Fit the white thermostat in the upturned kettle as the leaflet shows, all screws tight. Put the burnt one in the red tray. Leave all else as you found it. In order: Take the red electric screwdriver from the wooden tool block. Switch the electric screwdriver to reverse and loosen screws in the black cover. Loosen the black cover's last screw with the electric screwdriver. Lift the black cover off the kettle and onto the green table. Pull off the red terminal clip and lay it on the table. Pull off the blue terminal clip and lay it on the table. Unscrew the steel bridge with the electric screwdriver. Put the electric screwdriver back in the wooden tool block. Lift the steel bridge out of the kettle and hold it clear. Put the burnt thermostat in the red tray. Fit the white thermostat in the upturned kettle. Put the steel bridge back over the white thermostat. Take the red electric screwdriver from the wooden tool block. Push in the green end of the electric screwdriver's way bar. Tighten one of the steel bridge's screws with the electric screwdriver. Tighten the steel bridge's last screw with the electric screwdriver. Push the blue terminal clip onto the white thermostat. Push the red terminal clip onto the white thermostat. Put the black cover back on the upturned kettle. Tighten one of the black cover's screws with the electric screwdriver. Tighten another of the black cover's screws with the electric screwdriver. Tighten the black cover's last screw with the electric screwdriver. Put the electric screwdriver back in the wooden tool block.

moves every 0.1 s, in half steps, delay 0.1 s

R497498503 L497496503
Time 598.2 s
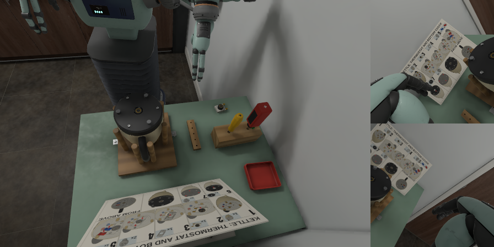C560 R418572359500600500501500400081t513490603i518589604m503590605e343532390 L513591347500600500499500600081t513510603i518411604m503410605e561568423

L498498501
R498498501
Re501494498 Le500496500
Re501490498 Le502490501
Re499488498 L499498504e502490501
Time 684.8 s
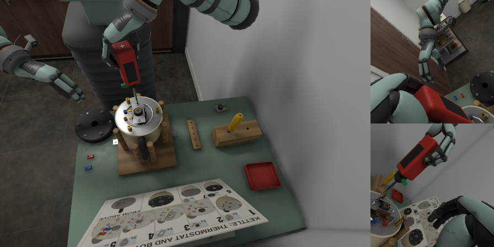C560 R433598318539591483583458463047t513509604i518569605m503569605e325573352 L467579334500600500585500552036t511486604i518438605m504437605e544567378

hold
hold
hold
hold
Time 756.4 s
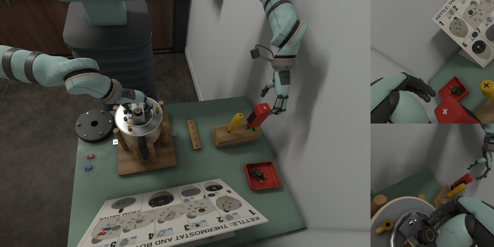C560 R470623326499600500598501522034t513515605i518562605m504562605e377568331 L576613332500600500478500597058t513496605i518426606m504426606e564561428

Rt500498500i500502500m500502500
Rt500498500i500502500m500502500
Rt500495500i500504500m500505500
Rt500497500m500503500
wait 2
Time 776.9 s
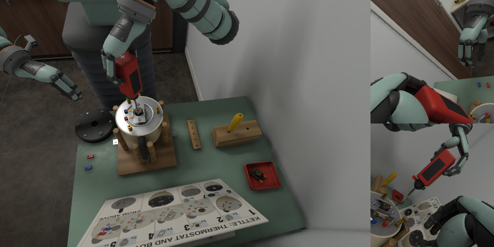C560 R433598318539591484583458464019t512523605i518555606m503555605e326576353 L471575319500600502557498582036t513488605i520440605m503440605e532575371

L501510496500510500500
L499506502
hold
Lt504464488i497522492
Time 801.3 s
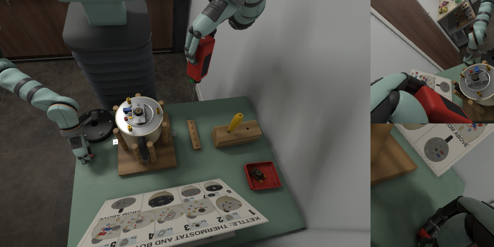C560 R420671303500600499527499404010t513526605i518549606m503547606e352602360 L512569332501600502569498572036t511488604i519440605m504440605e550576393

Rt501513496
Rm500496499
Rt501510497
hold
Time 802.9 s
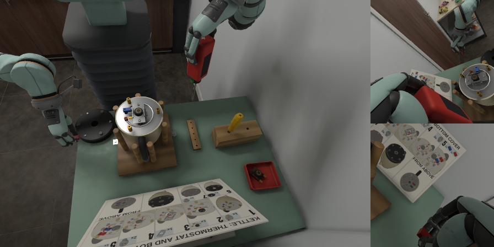C560 R423629305506600501521500402008t513528604i517549605m503549606e345593353 L512569332501600502569498572036t511488604i519440605m504440605e550576393

R537432517501502496500
R557458526
R576482531
R585496536t500511497m501496498
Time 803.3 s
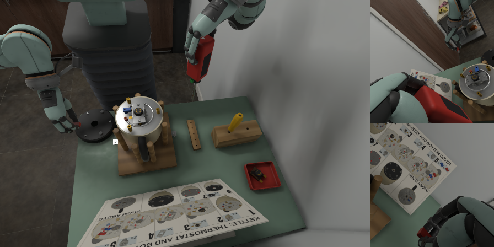C560 R432614308509600501519500402008t513528604i517549605m503549606e354592348 L512569332501600502569498572036t511488604i519440605m504440605e550576393

R590500540
R590502540e589506497
R585504538e582500499
R560508529
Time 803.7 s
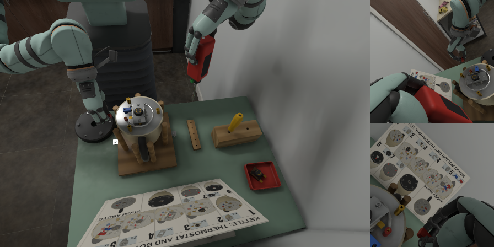C560 R452615316508600502518500402008t512528604i517549605m504549605e373594347 L512569332501600502569498572036t511488604i519440605m504440605e550576393

R534512519
R512518510
R499520504
R496512501
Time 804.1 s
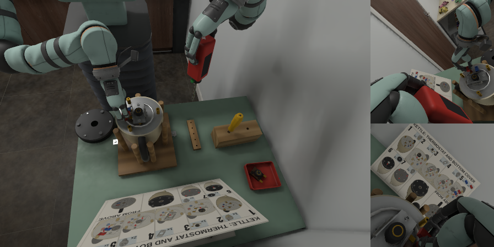C560 R462618320508600501519500402008t512528604i517548605m504549605e382595348 L512569332501600502569498572036t511488604i519440605m504440605e550576392

hold
hold
hold
hold
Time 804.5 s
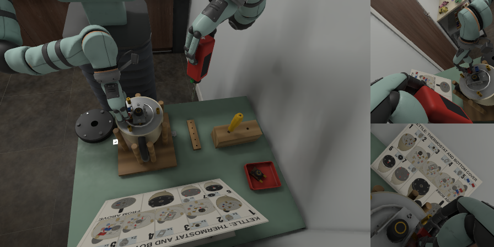C560 R462620320508600501519500402008t512528604i517548605m504549605e381595348 L512569332501600502569498572036t511488604i519440605m504440605e550576393

hold
hold
hold
R498500501502500501500
R497504503504498501500
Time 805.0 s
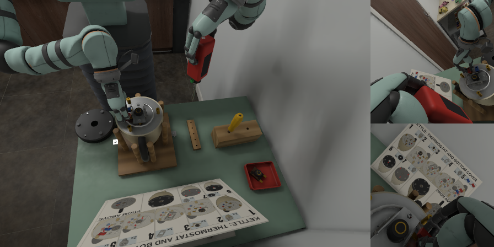C560 R462620320508600502519500402008t512528604i517548605m504549605e381595348 L512569332501600502569498572036t511488604i519440605m504440605e550576393

R497504503
R498504501
R498504501
R497504503
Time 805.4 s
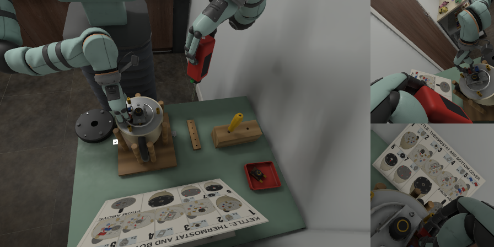C560 R462622320508600503520502402008t512528604i517548605m504549605e381595348 L512569332501600502569498572036t511488604i519440605m504440605e550576393

hold
hold
hold
hold
hold
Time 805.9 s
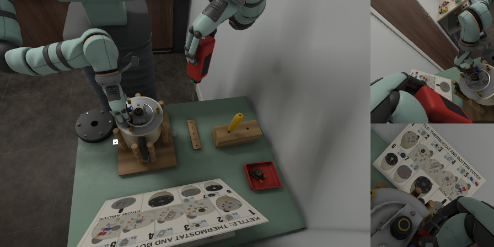C560 R462623320508600503520502402008t512529604i517549605m504549605e381596349 L512569332501600502569498572036t511488604i519440605m504440605e550576393

R496500501t501516494i500490496m500494497
R496502501t502519492i500488495m500493496
R498506501t502520492i499487495
R498508501m500493497
R498510501
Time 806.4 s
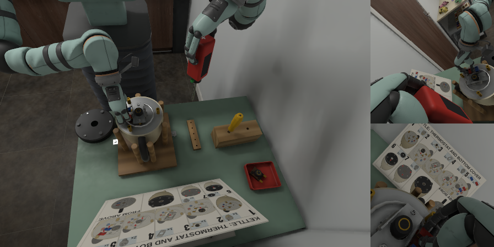C560 R462623320508600503520502402007t513529604i518548605m503548604e381596349 L512569332501600502569498572036t511488604i519440605m504440605e550576393

R496512501
R496516501
R496518501
hold
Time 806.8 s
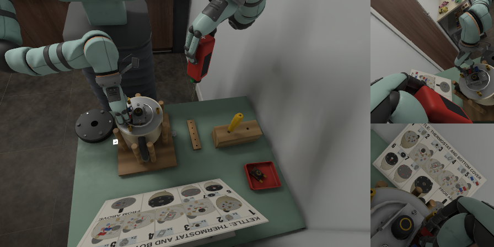C560 R462624320508600503520501402006t513529604i517548605m503548604e380596349 L512569332501600502569498572036t511488604i519440605m504440605e550576392

hold
hold
R498506501
R498500501t502515495i501490496m501495499
R498496501t501512496i501492497m501496499
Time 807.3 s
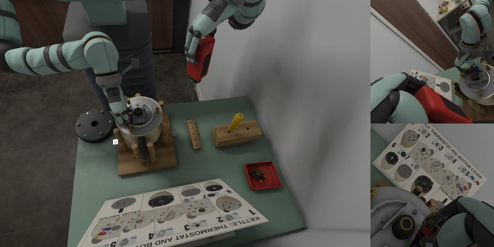C560 R462624320508600503520501402006t513529604i516548605m503548604e380596349 L512569332501600502569498572036t511488604i519440605m504440605e550576392

R497494503t501509497i500494498m501497499
R497494503t500508498i499495499m500498499
Rt500507498i500496499
R499492504t500506499i500496499
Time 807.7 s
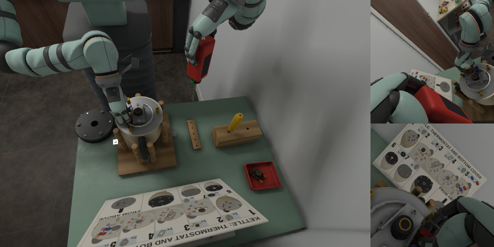C560 R462624320508600503519502402008t513528604i517548605m504548605e380596349 L512569332501600502569498572036t511488604i519440605m504440605e550576392

R499490504t500505499e502492492
R498488501i500497499m500498500
R496486501
R497486503t501505499
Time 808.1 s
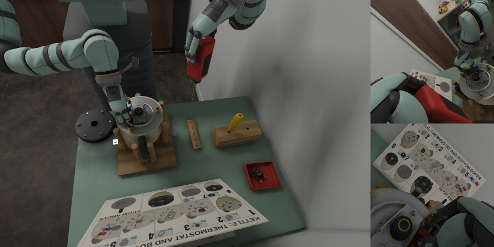C560 R462623320508600503519502402009t513527605i518548606m503548605e381595348 L512569332501600502569498572036t511488604i519440605m504440605e550576393

R497488503
R497488503
R497490503t500503499i500498499
hold
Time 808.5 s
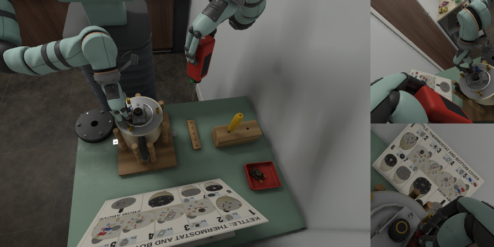C560 R462621320508600503519502402003t513531604i518546605m503547605e381595348 L512569332501600502569498572036t511488604i519440605m504440605e550576393

Ri500499500
Rt499500501i500501501m500498500
Rt499502501i500498501m500495500
R498494501t499495501i500503501m500505500
R498484501t500491500i500510500m500510500
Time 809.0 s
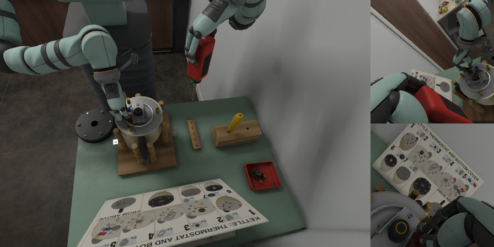C560 R462620320508600503520502402000t513532604i518545605m503545605e381595348 L512569332501600502569498572036t511488604i519440605m504440605e550576393

R499474502
R498480501
Ri500503500
hold
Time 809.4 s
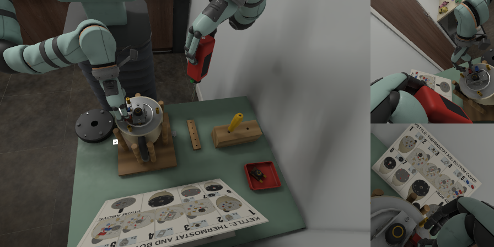C560 R462617320508600503520502402017t513524605i518554605m503554605e382594348 L512569332501600502569498572036t511488604i519440605m504440605e550576393

hold
R491496503501496502500t500498500i500502500m500502500
R482494505503490503500t500492500i500508500m500508500
R469492505507482506500t500490500i500510500m500511500
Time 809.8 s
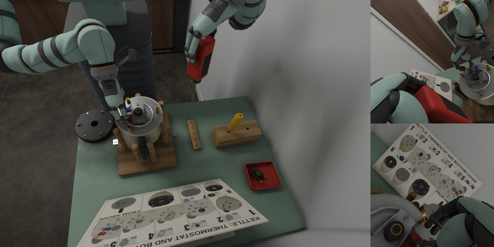C560 R461617320506600504522503402021t513523604i518556605m503556605e381594347 L512569332501600502569498572036t511488604i519440605m504440605e550576393

R457492504510476509500
R451492504514472510500t500495500m500504500
R448490505514470510500
R448490505513470512500
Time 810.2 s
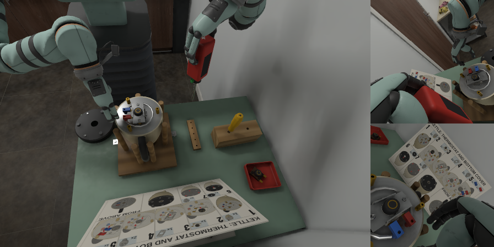C560 R451615321498599513539512409039t513514604i518565605m503566605e373593345 L512569332501600502569498572036t511488604i519440605m504440605e550576393

R448492507513470512500
R448494507513470512500
R446500507513470512500
R453512505513472512500
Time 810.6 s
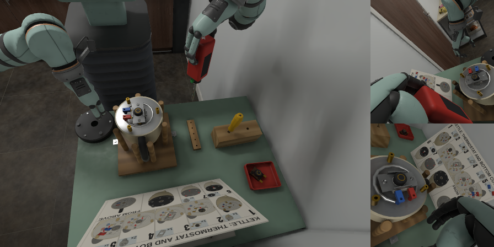C560 R440614323485597520558525422040t513513604i518565605m503565605e363589343 L512569332501600502569498572036t511488604i519440605m504440605e550576393

R461524505512474510500
R472540504507484506500
R480558502
R486576504
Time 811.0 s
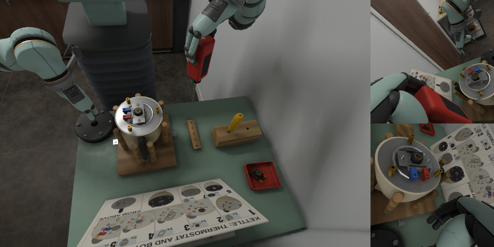C560 R432622323476594523567533434040t513513604i518565605m503565605e357590345 L512569332501600502569498572036t511488604i519440605m504440605e550576393

R488588505
R489594503
R489596501
R491592503
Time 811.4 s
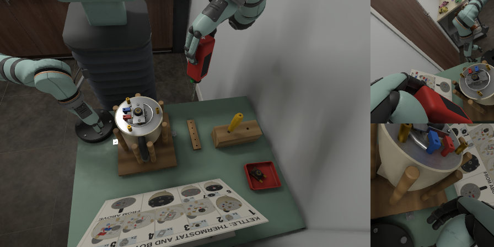C560 R430643324476594524567534434040t513513604i518565605m503565605e355598354 L512569332501600502569498572036t511488604i519440605m504440605e550576393

R493582504
R493560502
R495536503
R498516501
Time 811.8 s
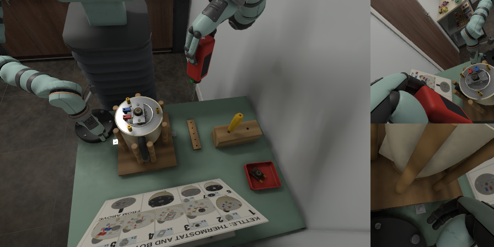C560 R428659324476594523567534434040t513513604i518565605m503565605e356603359 L512569332501600502569498572036t511488604i519440605m504440605e550576393

R498502501
hold
hold
R498506501500502500500
R497514503
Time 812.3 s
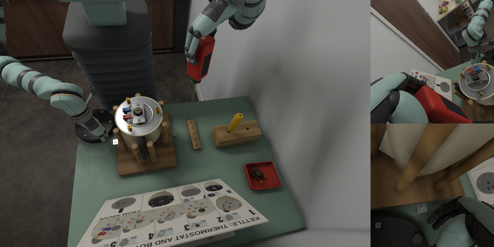C560 R428660324476594523567533434040t513513604i518565605m503565605e356603360 L512569332501600502569498572036t511488604i519440605m504440605e550576393

R499516504500502500500
R499516504
R498516501501502498500
R498514501501504498500
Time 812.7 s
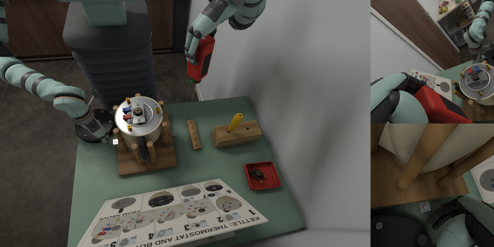C560 R428664324476594524566534433040t513513604i518565605m503565605e357604361 L512569332501600502569498572036t511488604i519440605m504440605e550576393

R499508502
hold
hold
R498496501t500503500i500497500m500497500
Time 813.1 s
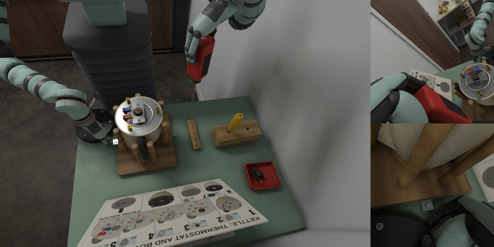C560 R428667324477594525565533432040t513513604i518565605m503565605e358605362 L512569332501600502569498572036t511488604i519440605m504440605e550576393

Rt500506500i500495500m500495500
Ri500495500m500495500
Rt500505500i500495500m500495500
Rt500504500i500495500m500495500
Rt500504500i500495500m500495500
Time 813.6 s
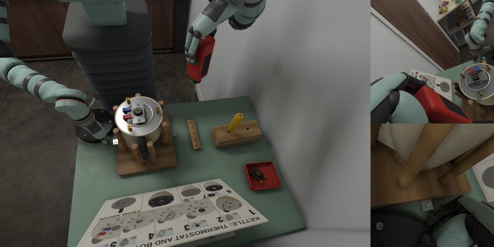C560 R428667324477594524565533432029t513518605i518560605m503560605e357605362 L512569332501600502569498572036t511488604i519440605m504440605e550576393

Rt500504500i500495500m500495500
Rt500499500i500499500m500494500
Rt500504499i500497499m500499499
Rt501511497i499494498m500498498
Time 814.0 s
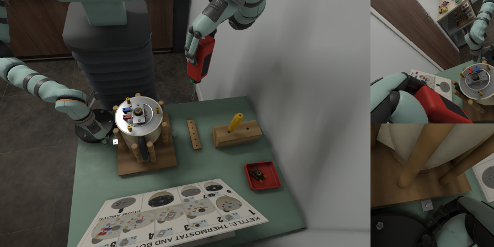C560 R428667324477594524565533432024t513519605i518556606m503555606e357605362 L512569332501600502569498572036t511488604i519440605m504440605e550576393

Rt501518495i499491497m500497498
Rt501518495i499490497m500495498
hold
Ri500489497
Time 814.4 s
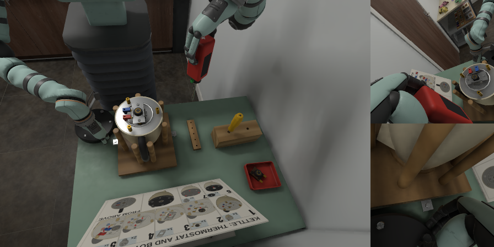C560 R428667324477594524565533432021t513522604i517555605m503555605e357605362 L512569332501600502569498572036t511488604i519440605m504440605e550576393

hold
hold
R498484501
R498464501
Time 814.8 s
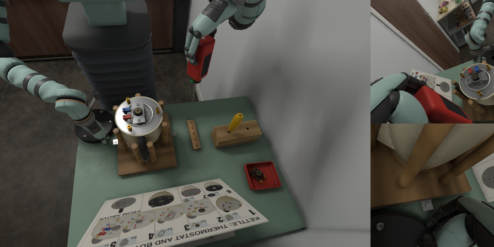C560 R428667324477594524565533432021t512522604i518555605m503555605e357605362 L512569332501600502569498572036t511488604i519440605m504440605e550576393

R499438502
R499414502
R498404501500498500500
R497404503
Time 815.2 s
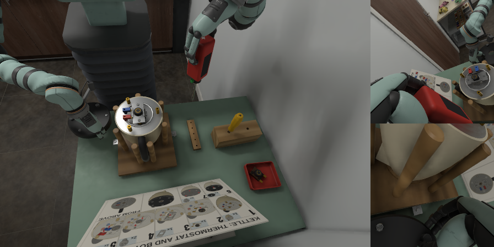C560 R428652324478595524565533432021t512522604i518555605m503555605e355603359 L512569332501600502569498572036t511488604i519440605m504440605e550576393

R498402501
R499402502501498502500
R499402502
R499404502
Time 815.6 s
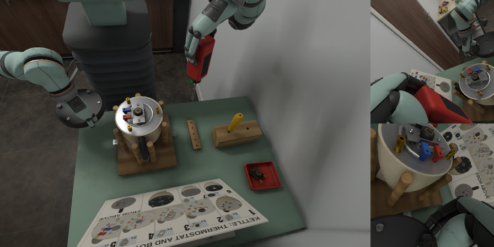C560 R428631324477595523566533433021t512522604i518555605m503555605e353596353 L512569332501600502569498572036t511488604i519440605m504440605e550576393

R502408501e508454459
R513416500502498501500e518456460
R538442493
R564470488
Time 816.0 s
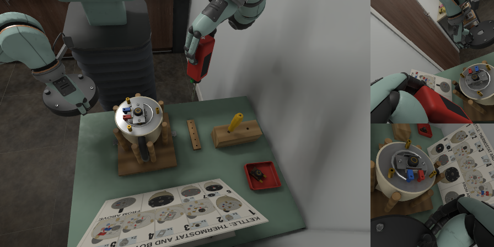C560 R431612324477594523567533433021t512522604i518555605m503555605e355586344 L512569332501600502569498572036t511488604i519440605m504440605e550576393

R582486485
R589494483e589494487
R591498483
R591498483
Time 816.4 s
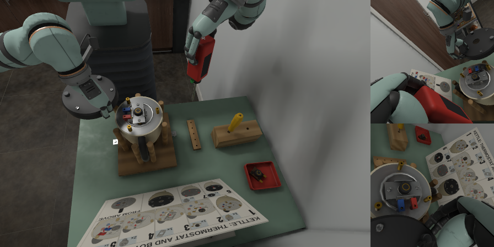C560 R449610320476594524567534434021t512522604i518555605m503555605e372582338 L512569332501600502569498572036t511488604i519440605m504440605e550576393

R590498485e585472494
R588498485e583462496
R584498484e582464504
R577498486
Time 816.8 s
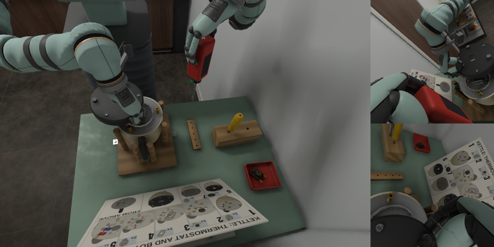C560 R470610315475594524566535434021t512522604i518555605m503555605e391576337 L512569332501600502569498572036t511488604i519440605m504440605e550576393

R557498490
R533498495
R513496498
Rt503516496
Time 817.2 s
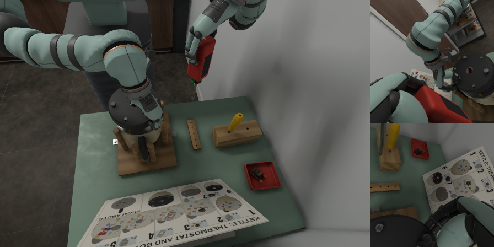C560 R482611313476594524567534434021t512522604i518555605m503555605e405571339 L512569332501600502569498572036t511488604i519440605m504440605e550576393

hold
hold
R495508503499504496500
R493518504500508494500
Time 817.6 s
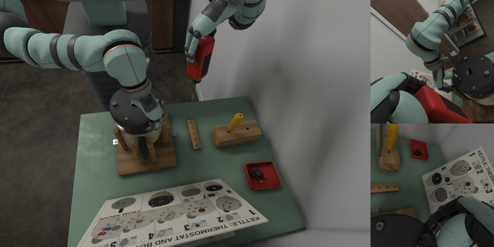C560 R482611313477594524567533433021t513522604i518555605m503555605e405571339 L512569332501600502569498572036t511488604i519440605m504440605e550576393

R493520502
R496520501501502498500
R497518503
R497516503
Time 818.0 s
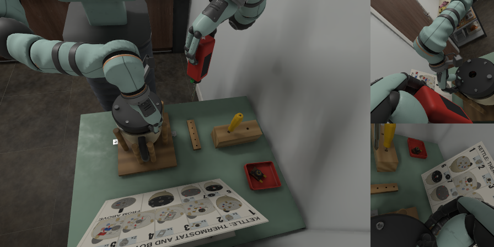C560 R481617313480595525565531431021t513522604i518555605m503555605e403574340 L512569332501600502569498572036t511488604i519440605m504440605e550576393

R498508501
R497500503
hold
hold
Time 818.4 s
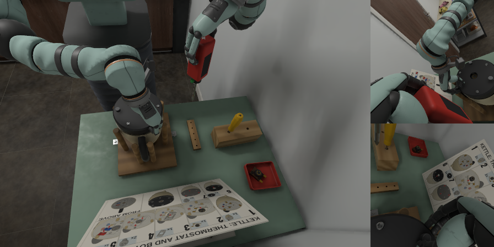C560 R481619313480595525565531431021t513522604i518555605m503555605e403575341 L512569332501600502569498572036t511488604i519440605m504440605e550576393

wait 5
R497500503500498500500t501516495 Lm500511496
R497504503500496500500
R498502501
R498498499
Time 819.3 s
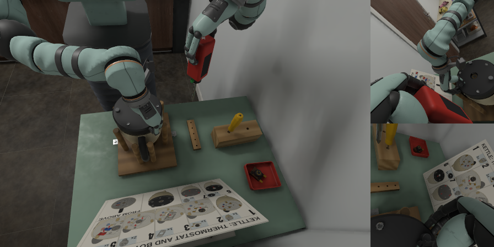C560 R481620313480595524566531432021t513522604i518555605m503555605e403576341 L512569332501600502569498572036t511488604i519440605m504440605e550576393

hold
R499494504
R498494508
R494496507
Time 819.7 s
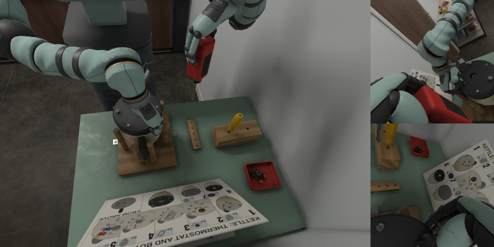C560 R481620313480595524566531432021t513522604i518555605m503555605e403575341 L512569332501600502569498572036t511488604i519440605m504440605e550576393

R493496502
R494496500
R494496498
R497496497
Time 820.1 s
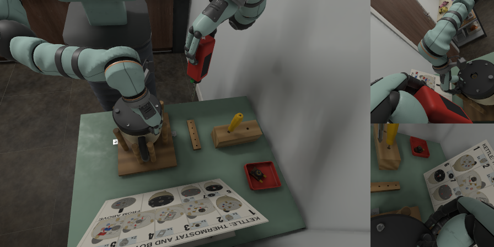C560 R481620313480595524566531432021t513522604i518555605m503555605e403576341 L512569332501600502569498572036t511488604i519440605m504440605e550576393

R498496499
R499496504
R498498506
R496500505
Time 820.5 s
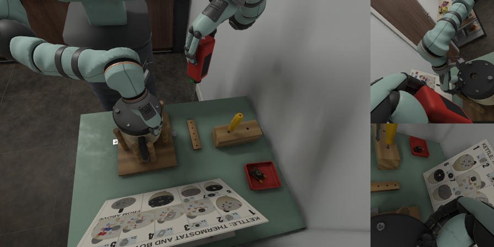C560 R481620313480595524566531432021t513522604i518555605m503555605e403576341 L512569332501600502569498572036t511488604i519440605m504440605e550576393

R497502503
R498502501
hold
hold
